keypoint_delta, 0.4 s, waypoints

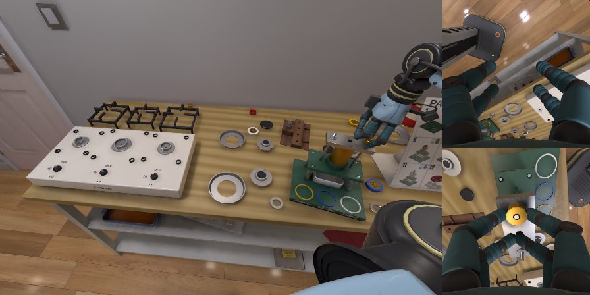R 410 381 408, -7 100 4, -44 0 -90, 19, tips 19 -17 130, 19 18 131, -19 5 126, -19 -7 127. L -332 243 24, 0 100 0, -74 0 67, 49, tips 19 33 131, 19 -33 131, -19 -33 131, -19 33 131. Base. Head -29 46. Camera 613, 0 72 70, 100 0 0

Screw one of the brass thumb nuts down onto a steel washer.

R506500504522500479510500545t500512495i500480492m500494497r500507497 L499500500497499502505499497t500500500i500500500m500500500r500500500 B500500500 E501500
